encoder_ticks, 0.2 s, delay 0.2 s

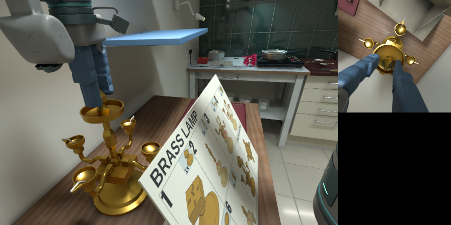R joints -30 42 66 0 72 2, 613 342 281, 1 0 -100, -47 88 0, 39. Torso joints 253. Base. Camera 300 524 412, 53 -72 -45, -82 -57 -5
1701,2522,2794,2045,2868,2076,39,253,0,0,2048

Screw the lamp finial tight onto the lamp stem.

1709,2498,2838,2048,2851,1488,39,253,0,0,2048
